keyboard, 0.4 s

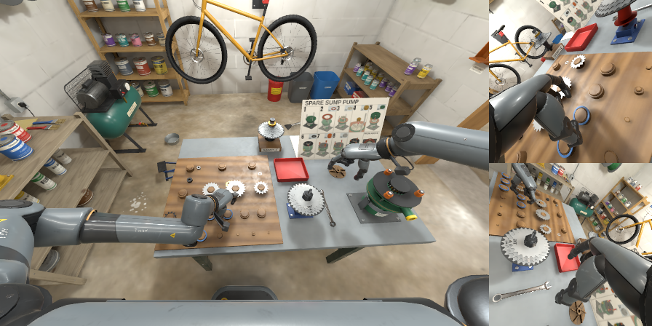R 357 499 377, 1 100 0, -80 1 61, 50, tips 16 1 124, 28 91 125, 6 44 75, -13 40 66. L -71 646 297, 0 100 0, -45 0 -89, 30, tips 17 -14 109, 27 -78 110, 6 -44 75, -13 -40 67. Base. Head 0 50. Camera 707, 0 77 64, 100 0 0

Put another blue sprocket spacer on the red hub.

R> x1 L> a1 f15 w1
